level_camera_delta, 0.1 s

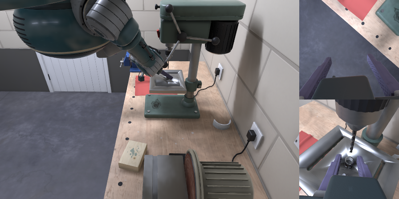R 96 520 926, 65 64 40, 52 0 -85, 34. L -219 426 1051, 0 100 0, 69 0 -72, 80. Camera 739, 0 59 81, 100 0 0

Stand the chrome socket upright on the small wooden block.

R502501501500500500500 L500500500
